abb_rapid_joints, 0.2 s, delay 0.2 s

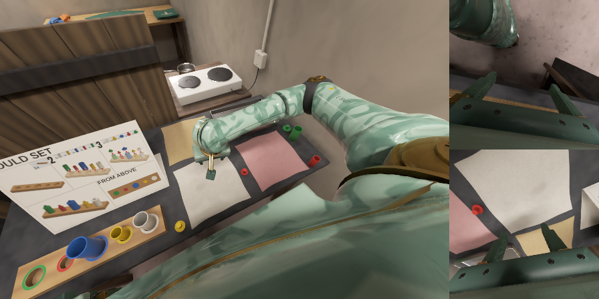R joints 75 36 -96 121 84 -104 135, 396 -125 141, 25 -4 -97, 23 97 2, 68. L joints -31 6 19 141 146 136 121, 171 327 65, 0 0 -100, 1 100 0, 110. Torso joints 381. Base. Head -28 55. Camera 115 -33 627, 50 -26 -82, -46 -89 0
T_ROB_R: MoveAbsJ [74.7,35.6,-95.8,121.1,84.4,-103.8,134.8], vmax, fine, tool0;
T_ROB_R: g_MoveTo 68.3;
T_ROB_L: MoveAbsJ [-31.3,6.0,19.0,141.2,145.6,136.3,121.1], vmax, fine, tool0;
T_ROB_L: g_MoveTo 110.0;
Set_torso [381.4];
Set_base [0.0,0.0,0.0];
Set_head [-27.7,55.3];

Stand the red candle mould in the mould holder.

T_ROB_R: MoveAbsJ [73.3,51.8,-94.5,124.8,83.3,-99.8,135.5], vmax, fine, tool0;
T_ROB_R: g_MoveTo 64.3;
T_ROB_L: MoveAbsJ [-31.3,6.0,19.0,141.2,145.5,136.3,121.1], vmax, fine, tool0;
Set_base [-0.1,0.0,0.0];
